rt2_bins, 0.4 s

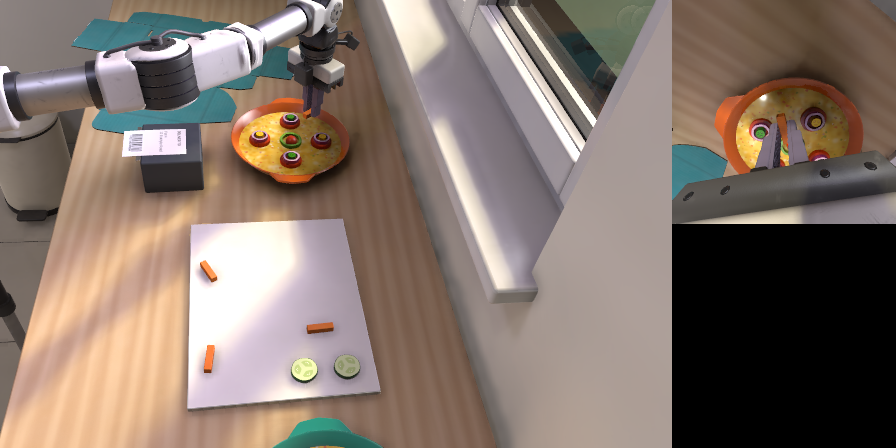R 808 370 77, 0 0 -100, 76 -65 0, 11. Base. Camera 802 -685 815, 6 70 -71, 100 1 10

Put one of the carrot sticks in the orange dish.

0 129 128 108 128 128 128 231 128 128 128
